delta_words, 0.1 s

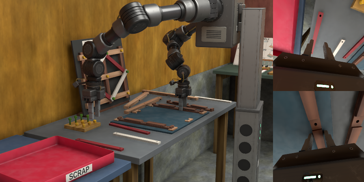R 264 609 2378, 0 100 0, 53 0 85, 39. L -185 501 1826, 0 100 0, 50 0 87, 34. Base. Camera 1432, 0 21 98, 100 0 0

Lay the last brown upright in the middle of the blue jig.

R up 4 tipaway 0 L right 0 B500500500
